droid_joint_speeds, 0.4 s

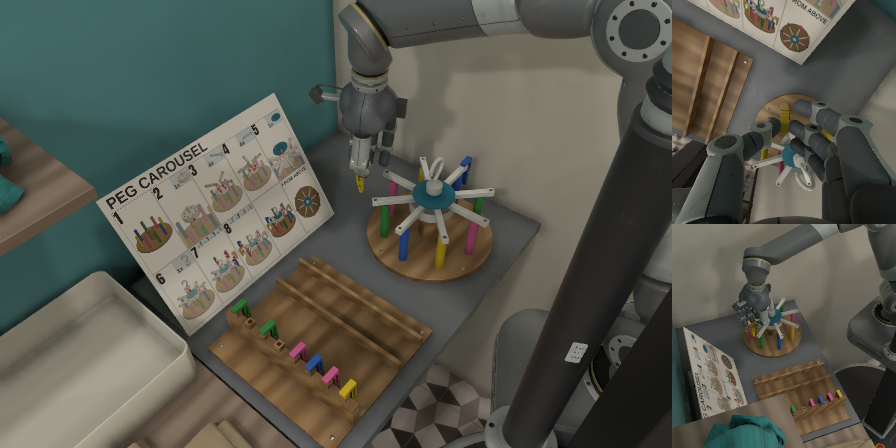R joints -43 19 14 96 -28 73 43, 387 450 213, 7 5 -100, 100 -5 7, 8, tips 0 -16 177, 30 20 178, 0 16 177, -30 20 178. Torso joints 679. Base. Camera -388 292 847, 68 20 -71, 24 -97 -4

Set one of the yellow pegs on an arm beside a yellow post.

[0.13, 0.07, -0.33, -0.12, 0.10, -0.03, 0.92, 1.00, 0.000, 0.000, 0.000, 0.000, 0.000, 0.000, 0.000, 0.000, 0.000, 0.000, 0.000, 0.000, 0.000, 0.000, 0.000, 0.000]
